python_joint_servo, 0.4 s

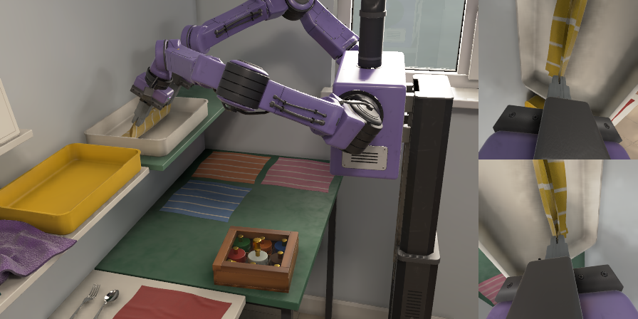R joints 138 5 45 79 -42 -65 -12, 631 -40 1199, 50 -3 -87, 87 -5 50, 2. L joints 123 33 66 87 -63 -79 -18, 644 148 1201, 51 -3 -86, -86 5 -51, 2. Torso joints 836. Base. Camera 22 1445 1709, 24 -88 -41, -97 -24 -3
right.servo_j([2.400, 0.092, 0.782, 1.379, -0.734, -1.135, -0.218])
right.gripper.move(0.002)
left.servo_j([2.146, 0.582, 1.158, 1.521, -1.107, -1.373, -0.321])
left.gripper.move(0.002)
torso.move(0.836)
base.move(0.000, 0.000, 0.000)

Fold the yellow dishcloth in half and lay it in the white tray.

right.servo_j([2.442, 0.093, 0.754, 1.510, -0.786, -1.056, -0.146])
right.gripper.move(0.000)
left.servo_j([2.163, 0.635, 1.120, 1.656, -1.166, -1.333, -0.249])
left.gripper.move(0.000)
